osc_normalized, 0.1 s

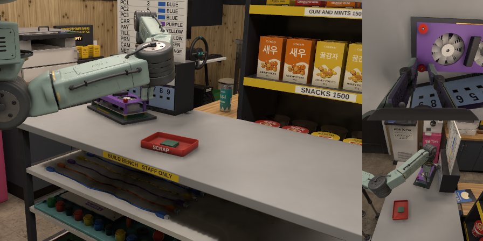R 762 148 90, 0 0 -100, 9 100 0, 22. Base. Camera -123 -876 400, 69 66 -29, 70 -72 4

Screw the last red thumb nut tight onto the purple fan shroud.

[-0.001, 0.000, -0.003, -0.001, 0.003, 0.353, 0.63, 0.000, 0.000, 0.000]
